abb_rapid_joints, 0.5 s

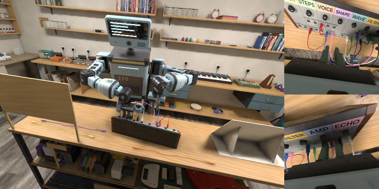R joints 105 4 -98 81 100 -83 -94, 434 49 113, -17 3 -98, -18 -98 0, 20. L joints 116 49 -95 106 103 -96 -134, 434 248 207, -17 2 -99, -19 -98 1, 19. Torso joints 475. Base. Camera 1205 179 719, -88 -4 -47, -8 99 8
T_ROB_R: MoveAbsJ [105.4,4.0,-97.8,80.5,99.6,-82.8,-94.3], vmax, fine, tool0;
T_ROB_R: g_MoveTo 20.1;
T_ROB_L: MoveAbsJ [115.8,49.3,-94.9,106.2,103.4,-96.2,-133.7], vmax, fine, tool0;
T_ROB_L: g_MoveTo 19.0;
Set_torso [475.1];
Set_base [0.0,0.0,0.0];

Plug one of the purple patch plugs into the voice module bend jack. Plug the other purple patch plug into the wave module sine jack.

T_ROB_R: MoveAbsJ [107.2,4.5,-96.4,82.9,100.4,-84.1,-92.3], vmax, fine, tool0;
T_ROB_R: g_MoveTo 19.0;
T_ROB_L: MoveAbsJ [115.8,49.3,-94.8,106.3,103.4,-96.2,-133.6], vmax, fine, tool0;
Set_base [-0.1,-0.1,0.0];
